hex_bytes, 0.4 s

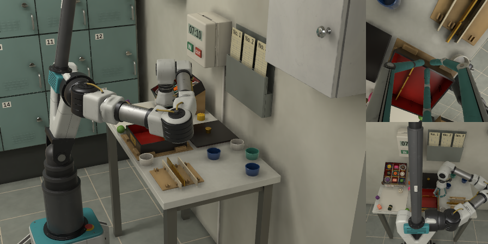R -65 965 1907, 1 100 1, -93 1 -37, 16, tips 0 -14 200, 13 7 199, -12 7 200. Base. Camera 1047, 0 43 90, 100 0 0

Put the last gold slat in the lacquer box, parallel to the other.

C6C8C77A57FB809814E81800800800800800800800800800800800800
